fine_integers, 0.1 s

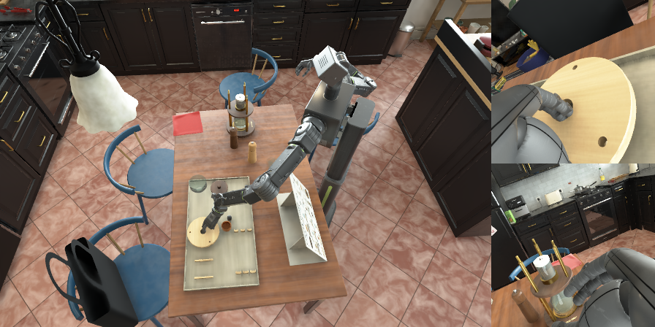R 302 -341 394, 8 86 -50, 100 -9 0, 27, tips 13 20 105, 18 59 106, 3 59 106, -11 60 102, -23 61 92. L 384 629 47, 0 -1 -100, -33 -95 1, 64, tips 13 -2 105, 19 -79 106, 7 -80 105, -8 -34 48, -18 -33 44. Base. Camera -83 1112 1516, 27 -52 -81, -89 -46 0
30154,-34060,39406,-16670,-15271,-9574,2712,1265,1952,10458,1772,5914,10567,300,5934,10578,-1061,5976,10247,-2315,6086,9222,38437,62933,4694,30930,-5175,45,6438,1316,-216,10526,1893,-7858,10552,673,-7971,10507,-807,-3402,4838,-1776,-3331,4393,0,0,0

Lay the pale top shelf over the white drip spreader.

30124,-34089,39405,-16662,-15261,-9584,2710,1252,1953,10458,1769,5912,10565,303,5932,10575,-1057,5904,10236,-2310,6095,9222,38831,62434,10275,30609,-6946,94,4982,1489,-3478,10172,1880,-6212,10572,507,-6276,10336,-810,-3455,4744,-1759,-3382,4358,-13,4,-2
